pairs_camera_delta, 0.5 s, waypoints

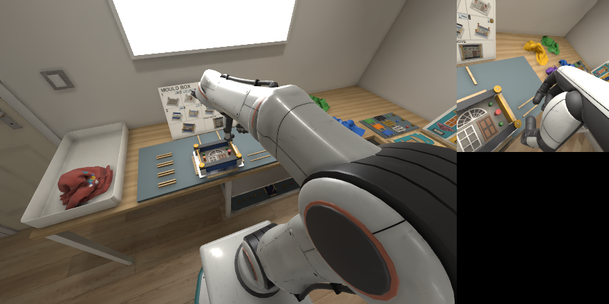R 35 -70 696, 0 70 72, 68 -53 51, 16, tips 24 40 154, 24 93 156, 8 62 105, -14 57 93, -30 55 85. Base. Camera 669, 0 -68 -73

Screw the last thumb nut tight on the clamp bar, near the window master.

position x=+37 y=+0 z=+25 rotation rx=+1.5 ry=-11.5 rz=-13.0 grip=+1 thumb thumb_x=+0 thumb_y=+0 thumb_z=+0 index index_x=+0 index_y=+0 index_z=+0 middle middle_x=+0 middle_y=+0 middle_z=+0 ring ring_x=+0 ring_y=+0 ring_z=+0 little little_x=+1 little_y=+0 little_z=+0 | base forward=-1 left=-1 turn_left=+0.0
